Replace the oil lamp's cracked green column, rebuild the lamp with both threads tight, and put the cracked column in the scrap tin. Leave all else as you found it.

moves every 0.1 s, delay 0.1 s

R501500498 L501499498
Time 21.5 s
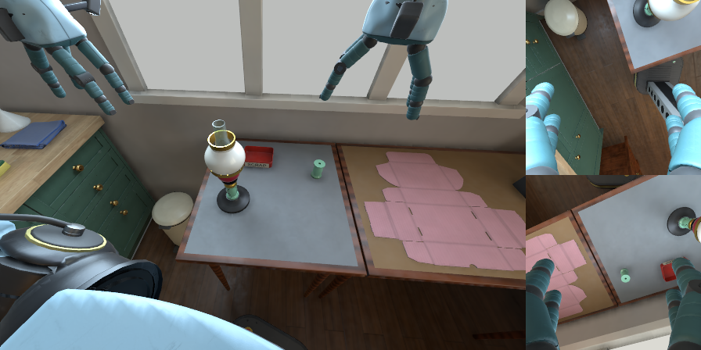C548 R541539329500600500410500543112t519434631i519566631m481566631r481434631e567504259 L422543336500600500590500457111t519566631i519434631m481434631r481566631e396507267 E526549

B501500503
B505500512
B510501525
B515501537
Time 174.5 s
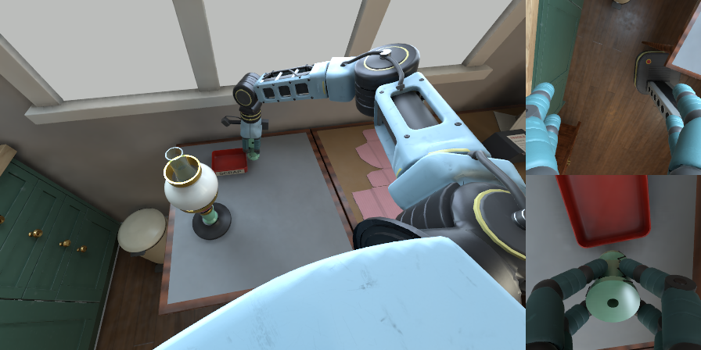C555 R487631370500600500505500600010t519487629i519513630m481514630r481485630e550549335 L370540233500600500588500548111t519566631i519434631m481434631r481566631e409505171 E472556

R445502494e444511492
R460508494500499501500e459513491
R478509496e476510493
hold
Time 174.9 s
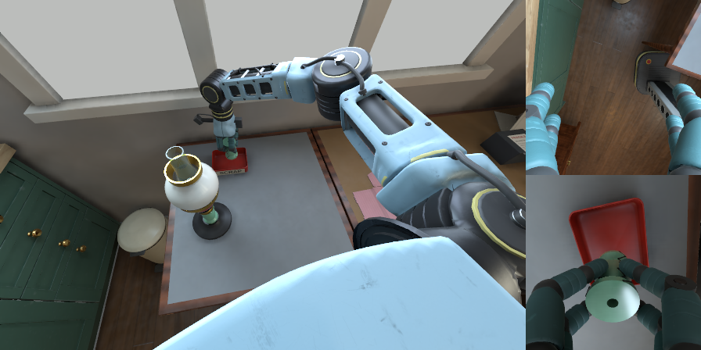C555 R469629368501600500504500600010t519488629i519513630m481514629r481485630e533551333 L370540233500600500588500548111t519566631i519434631m481434631r481566631e410505171 E472556

hold
hold
hold
hold
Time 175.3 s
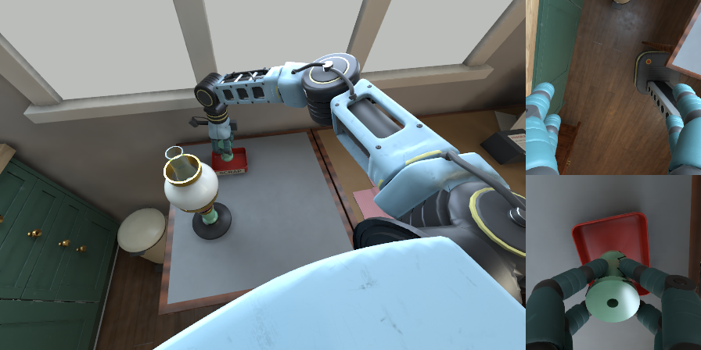C555 R466631368500600500504500600010t519488629i519513630m481514629r481485630e529552332 L370539233500600500588500548111t519566631i519434631m481434631r481566631e410505171 E472556

R501508499
R502517500
R502524500
R502526500
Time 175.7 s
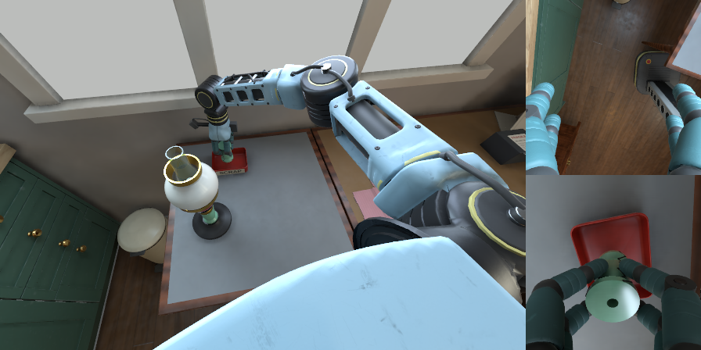C555 R466633368500600500504500600010t519488629i519513630m481514629r481485630e529554332 L370540233500600500588500548111t519566631i519434631m481434631r481566631e410505171 E472556

R501523499
R501518499t500506498i500486494m500488495r500515494
R501510499t500502499i500495498m500496498r500505498
Rt500499500i500501500m500501500r500499500
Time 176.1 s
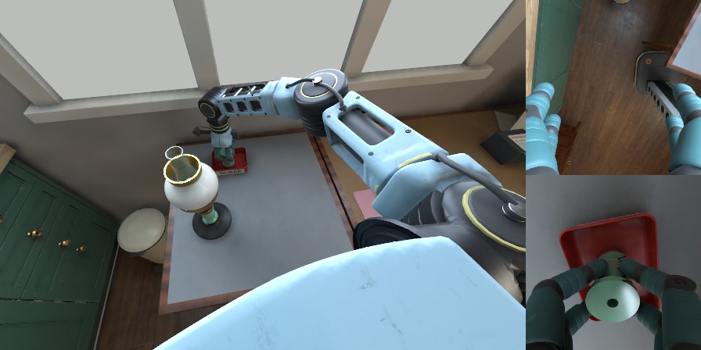C555 R466641368500600500504500600010t519488629i519513630m481514629r481485630e527559331 L370540233500600500588500548111t519566631i519434631m481434631r481566631e410505171 E472556

Rt500497500i500503500m500503500r500497500
Rt500495500i500505500m500505500r500495500
Rt499483501i500516500m500516501r500485500
Rt499480501i500518500m500519501r500485500
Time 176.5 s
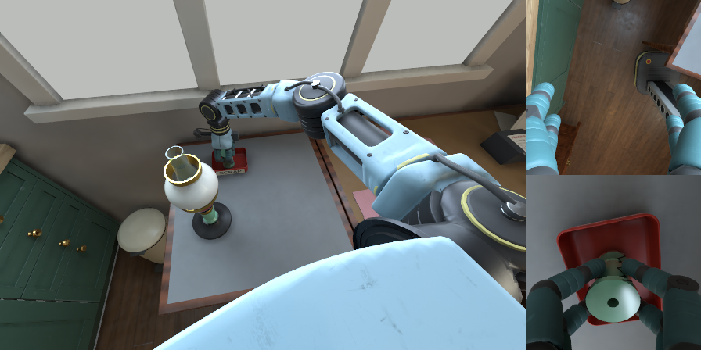C555 R466642368500600500504500600014t519485629i519516630m481516630r481483630e527560331 L370540233500600500588500548111t519566631i519434631m481434631r481566631e410505171 E472556

Rt499487501i500512500m500512501r500490500
Rt500496501i500505501m500505501
hold
Rm500499500
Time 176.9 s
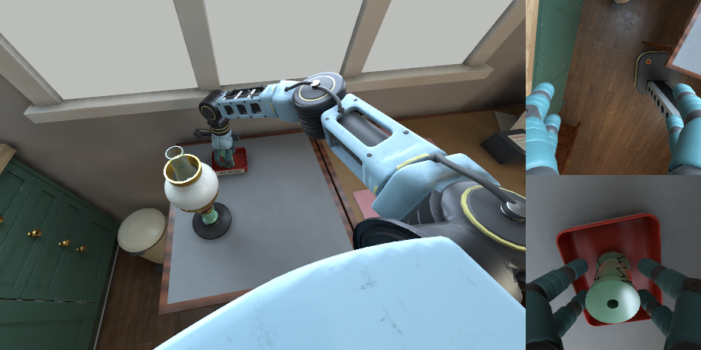C555 R466643368500600500504500600047t519468631i519532631m481532631r481469631e527560331 L370540233500600500588500548111t519566631i519434631m481434631r481566631e410505171 E472556

R502499500
R503499500
hold
hold
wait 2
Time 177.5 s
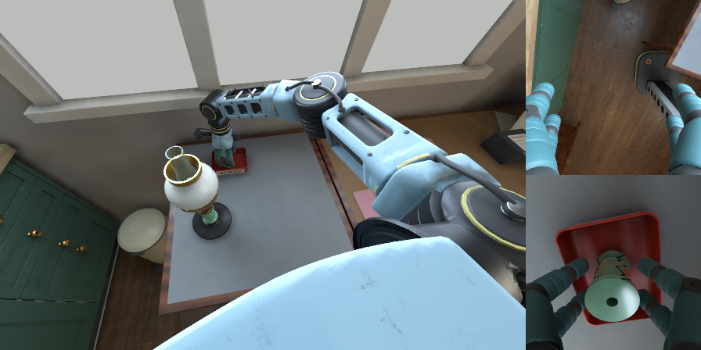C555 R466642368500600500504500600047t519469631i519532631m481531631r481469631e527559331 L370540233500600500588500548111t519566631i519434631m481434631r481566631e410505171 E472556

R502488499t500488500i500511500m500512500r500488501
R502474499
R502456500e510474505
R502445499e510467506
R502438499
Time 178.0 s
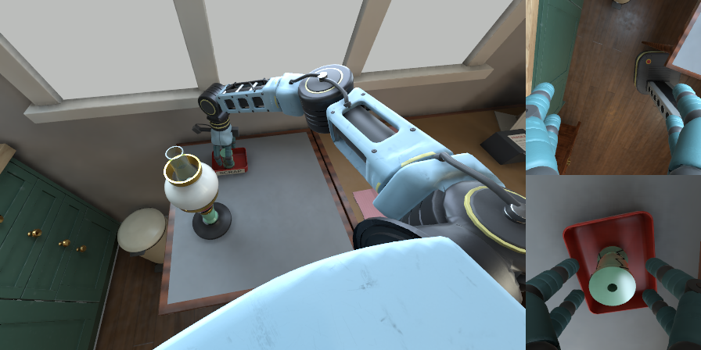C555 R466636368500600500504500600067t519458631i519541632m481541631r481459632e529555332 L370540233500600500588500548111t519566631i519434631m481434631r481566631e410505171 E472556

R501437499
R501445499
R501458499
R502474499
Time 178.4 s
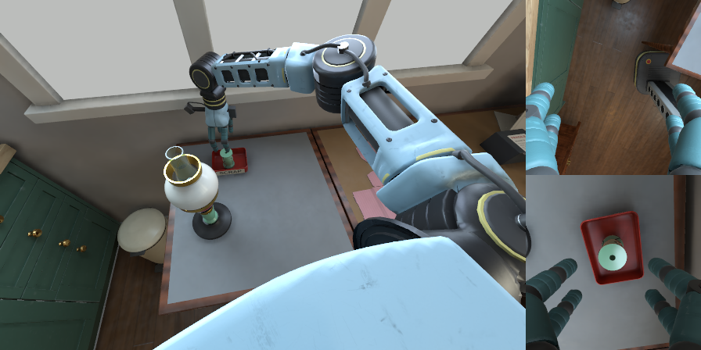C555 R466616368500600500504500600069t519457631i519542631m481542631r481457632e533545333 L370540233500600500588500548111t519566631i519434631m481434631r481566631e410505171 E472556

R502487500
hold
hold
hold
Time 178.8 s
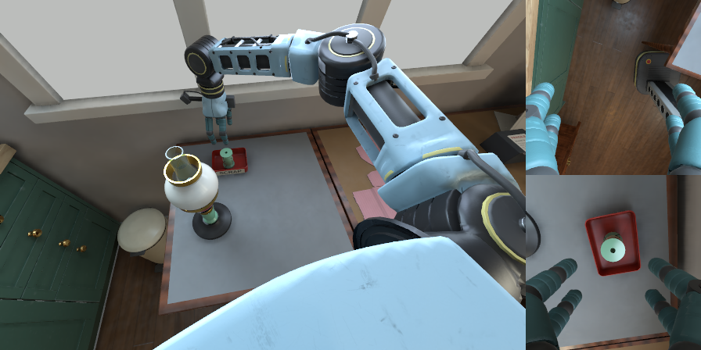C555 R466610368500600500504500600069t519457631i519542631m481542631r481457632e533542333 L370540233500600500588500548111t519566631i519434631m481434631r481566631e410505171 E472556

hold
hold
hold
hold
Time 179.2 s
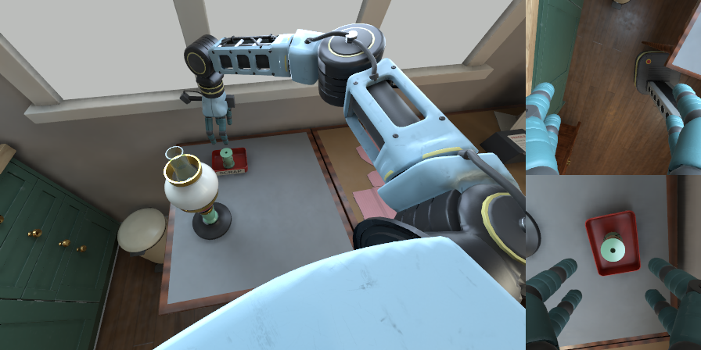C555 R466610368500600500504500600069t519457631i519542631m481542631r481457632e533542333 L370540233500600500588500548111t519566631i519434631m481434631r481566631e410505171 E472556

hold
hold
hold
hold
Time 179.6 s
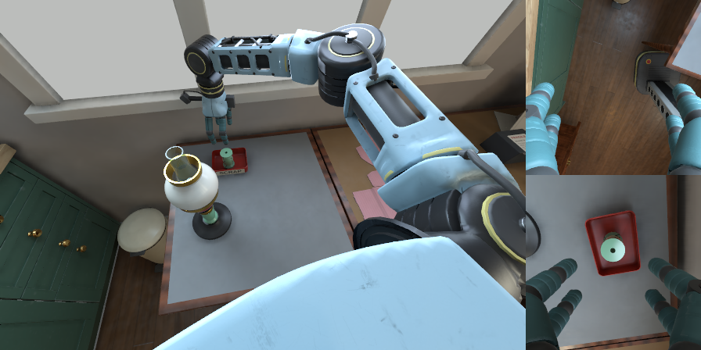C555 R466610368500600500504500600069t519457631i519542631m481542631r481457632e533542333 L370540233500600500588500548111t519566631i519434631m481434631r481566631e410505171 E472556

done
